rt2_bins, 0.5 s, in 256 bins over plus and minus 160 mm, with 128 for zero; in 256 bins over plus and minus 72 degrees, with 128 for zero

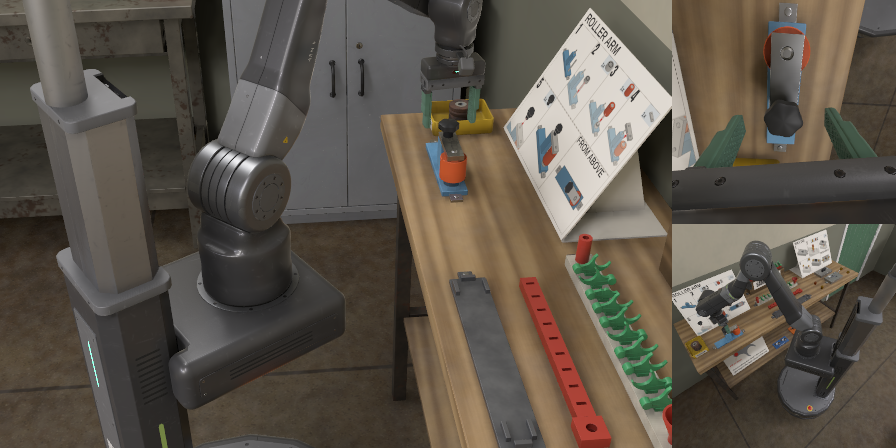R 572 87 119, -1 0 -100, -92 40 1, 79. Base. Camera -466 -988 888, 48 67 -56, 81 -59 -2

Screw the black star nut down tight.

0 98 123 194 128 128 128 0 128 128 128
